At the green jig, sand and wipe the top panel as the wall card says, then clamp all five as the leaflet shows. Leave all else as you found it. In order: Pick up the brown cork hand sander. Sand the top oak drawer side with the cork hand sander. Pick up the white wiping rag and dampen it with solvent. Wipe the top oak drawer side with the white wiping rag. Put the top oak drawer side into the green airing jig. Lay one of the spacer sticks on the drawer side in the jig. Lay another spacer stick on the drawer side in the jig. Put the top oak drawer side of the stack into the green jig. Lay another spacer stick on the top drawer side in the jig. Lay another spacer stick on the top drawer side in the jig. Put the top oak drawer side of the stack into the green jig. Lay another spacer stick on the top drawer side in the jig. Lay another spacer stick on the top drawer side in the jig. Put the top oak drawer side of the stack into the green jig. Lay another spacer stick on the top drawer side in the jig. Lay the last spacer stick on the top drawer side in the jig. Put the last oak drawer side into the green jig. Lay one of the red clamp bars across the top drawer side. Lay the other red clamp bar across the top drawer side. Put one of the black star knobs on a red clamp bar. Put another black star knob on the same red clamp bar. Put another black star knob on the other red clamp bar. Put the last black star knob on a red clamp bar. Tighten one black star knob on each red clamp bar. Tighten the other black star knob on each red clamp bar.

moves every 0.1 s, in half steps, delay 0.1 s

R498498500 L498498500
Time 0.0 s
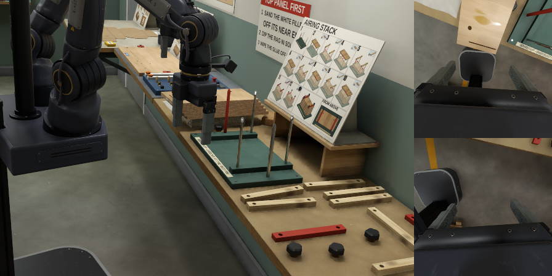C521 R499601513500600500556500417110e438507548 L479593658500600500556500417110e404513669

L502504514500504500500
L509514536500512500500
L521528566500522500500
L528536589500532500500
L532542599500536500500
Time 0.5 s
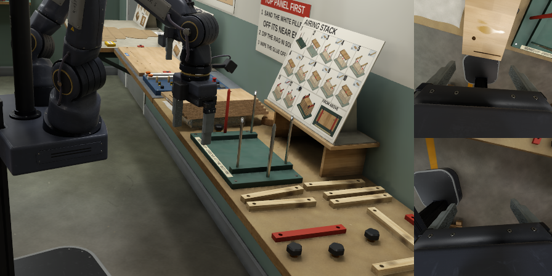C521 R499601513500600500556500417110e438507548 L484598671499600500543500410110e409517674

L534544603500536498500
R496498500 L536546609500538498500
L536544607500538498500
L534544605500538498500
L532542601500536498500
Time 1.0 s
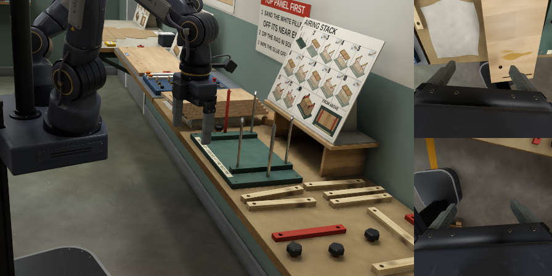C521 R499601513500600500556500417110e438507548 L492609695500600500514500401110e417526684

L526536585502530500500
L519526560502522500500
L509514534500512498500
hold
hold
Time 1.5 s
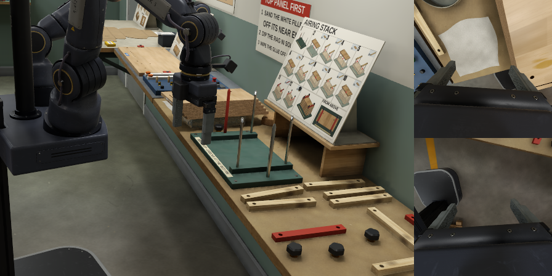C521 R499601513500600500556500417110e438507548 L498617712500600499493499400110e424539693

L498498500502500500500
hold
hold
B504499497
B515498488
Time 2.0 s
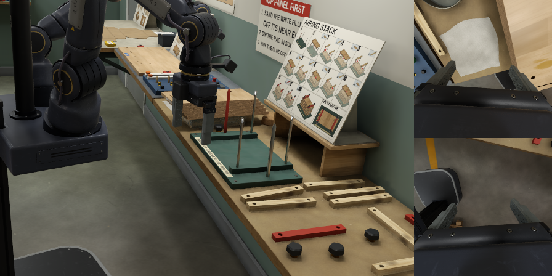C521 R499601513500600500556500417110e438507548 L498616712500600500493500400110e425539693

B530496477
B543493467
B554490458
B559489453
B561489451
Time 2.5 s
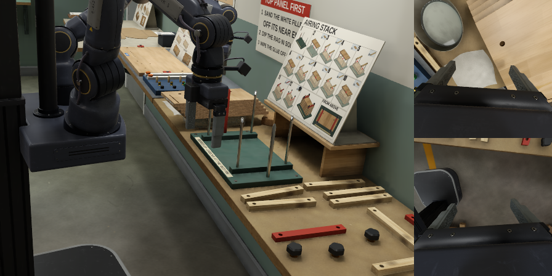C521 R508601508500600500545500411110e452507550 L532617706500600500481500402110e457539696

B558490453
B552491459
B543493467
B530495477
B515498488
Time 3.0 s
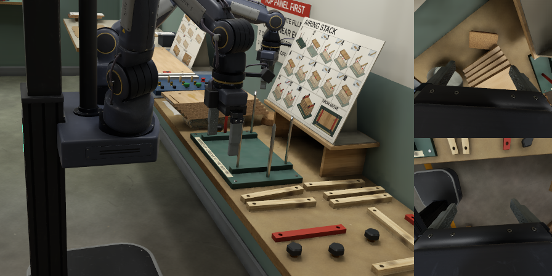C521 R517601502500600500533500406110e465507551 L566617695500600500468500405110e487539695

hold
hold
hold
hold
hold
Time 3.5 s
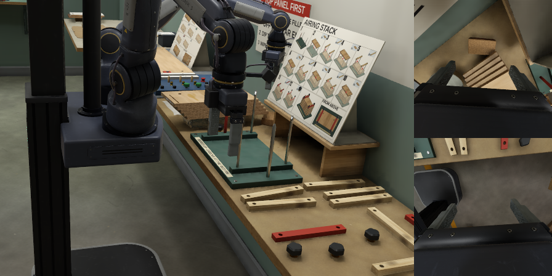C521 R517601501500600500532500405110e467507551 L569616693500600500467500406110e492539695

hold
L496498500
hold
hold
hold
L502520500
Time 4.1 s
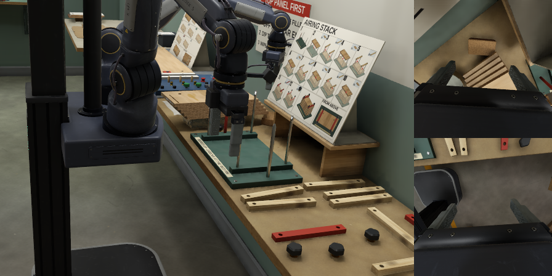C521 R517601501500600500532500405110e467507551 L569616693500600500467500405110e492539695

L508544498
L514572496500498500500
L518584494
L516586496
L512572498
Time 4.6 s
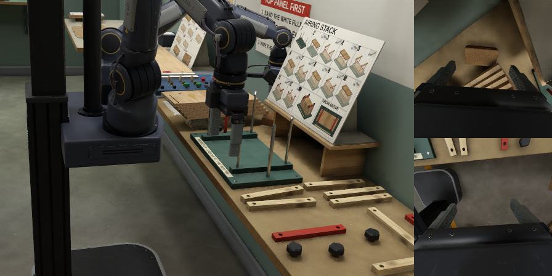C521 R517601501500600500532500405110e467507551 L573634692500600500468500405110e499549694

L506560498
L504550498
L500542500
L498536502
L498528502
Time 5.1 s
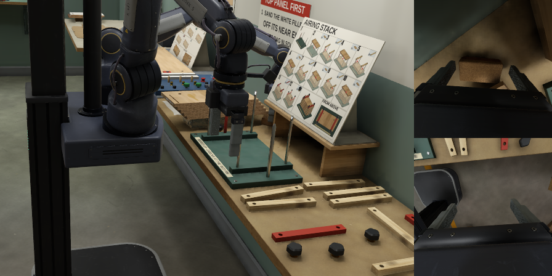C521 R517601501500600500532500405110e467507551 L574647692500600500468500405110e502556693

L498522500500498500460
L498512500500498500460
L496504502500500500460
L498500502
L498498502500500500460
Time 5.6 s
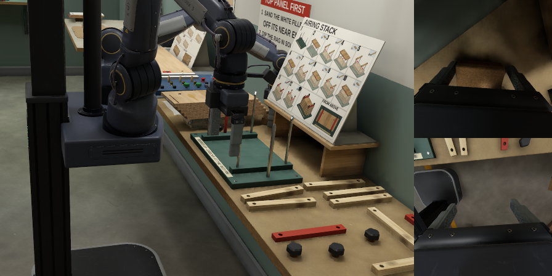C521 R517601501500600500532500405110e467507551 L574651692500600500469500405096e503559693

L498500500498500500460
L498500500498500500490
L498500500500500500490
L498500500500500500490
hold
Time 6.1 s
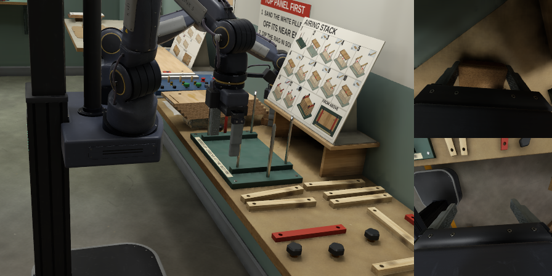C521 R517601501500600500532500405110e467507551 L574651692500600501469500405089e503559693

hold
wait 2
L498496502500490500500
L498492504500478500500
L500492506500462498500
L502496508498452498500
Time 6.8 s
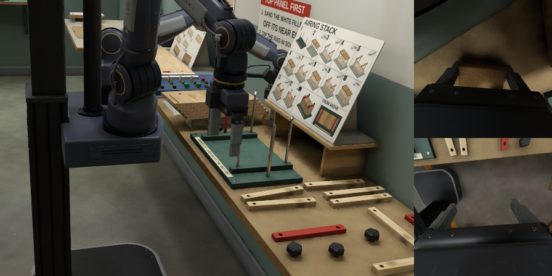C521 R517601501500600500532500405110e467507551 L574650692500600500483500401089e503558693

L502498508498446500500
L502498508500444500500
L502498506500444500500
L500490506500448500500
L500462506500464500500
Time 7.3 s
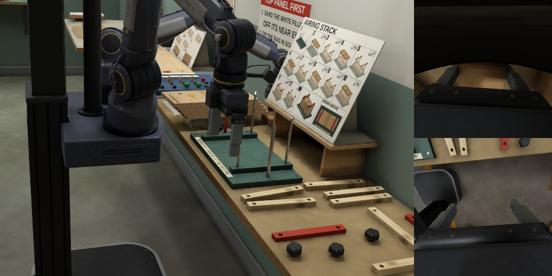C521 R517601501500600500532500405110e467507551 L575650694500600500528500404089e504559691

L500430504500482500500
L498410502
L494404500
L486408498500500500500
L476416494
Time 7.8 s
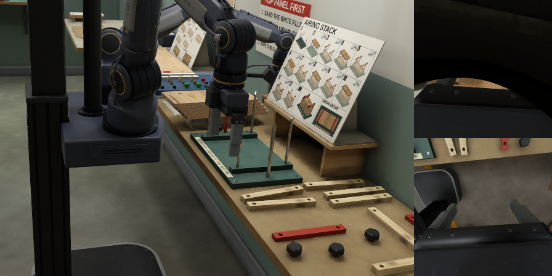C521 R517601501500600500532500405110e467507551 L575629694500600500540500408089e499548690

L464434491
L460458489
L472480493
hold
hold
